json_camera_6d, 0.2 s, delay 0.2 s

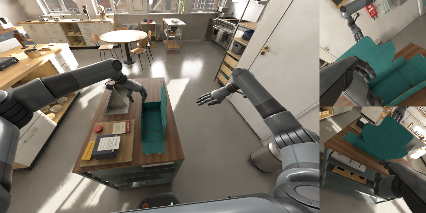R 355 -3 700, 7 70 71, -99 -6 16, 49, tips 28 82 94, 33 142 96, 6 153 101, -22 144 97. L -133 -38 643, 0 69 72, -100 7 -6, 44, tips 17 -16 124, 26 -77 124, 6 -77 124, -15 -77 121. Base. Camera 1535, 0 -69 -73
{"right": {"position": [0.355, -0.003, 0.700], "rotation": [-0.151, 0.709, -0.688, -0.986, -0.057, 0.158], "gripper": 0.049, "thumb": [0.028, 0.082, 0.094], "index": [0.033, 0.142, 0.096], "middle": [0.006, 0.153, 0.101], "ring": [-0.022, 0.144, 0.097]}, "left": {"position": [-0.133, -0.038, 0.643], "rotation": [0.092, 0.716, -0.692, -0.996, 0.067, -0.063], "gripper": 0.044, "thumb": [0.017, -0.016, 0.124], "index": [0.026, -0.077, 0.124], "middle": [0.006, -0.077, 0.124], "ring": [-0.015, -0.077, 0.121]}, "base": [0.000, 0.000, 0.000]}

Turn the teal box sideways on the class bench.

{"right": {"position": [0.355, 0.025, 0.730], "rotation": [-0.151, 0.710, -0.688, -0.986, -0.056, 0.158], "gripper": 0.049, "thumb": [0.028, 0.082, 0.093], "index": [0.034, 0.142, 0.096], "middle": [0.006, 0.152, 0.102], "ring": [-0.022, 0.144, 0.097]}, "left": {"position": [-0.133, -0.009, 0.673], "rotation": [0.092, 0.717, -0.691, -0.996, 0.067, -0.063], "gripper": 0.044, "thumb": [0.017, -0.016, 0.124], "index": [0.026, -0.077, 0.125], "middle": [0.006, -0.077, 0.124], "ring": [-0.016, -0.078, 0.121]}, "base": [0.000, 0.000, 0.000]}
